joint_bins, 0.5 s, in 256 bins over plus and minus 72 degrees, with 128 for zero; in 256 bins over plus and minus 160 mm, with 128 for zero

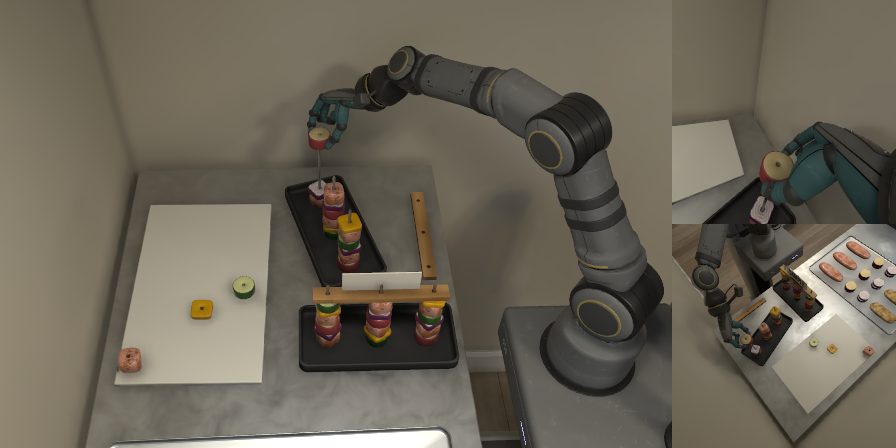R joints 43 26 -12 86 50 37 -21, 479 -374 177, 40 30 -87, 60 -80 0, 22, tips 13 15 104, 13 62 106, 6 38 53. Torso joints 532. Base. Camera 492 614 1055, -3 -66 -75, -100 3 1

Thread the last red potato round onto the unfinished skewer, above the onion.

129 129 129 130 130 126 125 22 128 128 128 128 128 128 128 128 128 128 128 128 128
